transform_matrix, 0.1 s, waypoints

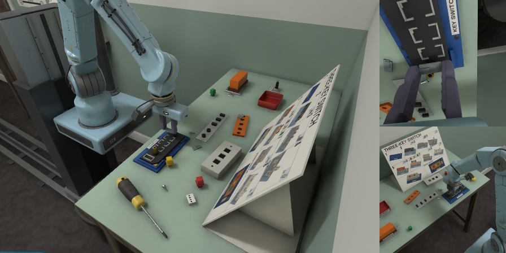R 461 -38 59, 0 0 -100, -100 -1 0, 28. Camera 856 -500 513, -44 67 -61, 84 54 -2
matrix: 0.011 -1.000 -0.003 0.461 -1.000 -0.011 -0.003 -0.038 0.002 0.003 -1.000 0.059; gripper: 0.028

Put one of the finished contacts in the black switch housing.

matrix: 0.003 -1.000 -0.003 0.461 -1.000 -0.003 -0.006 -0.038 0.006 0.003 -1.000 0.048; gripper: 0.025
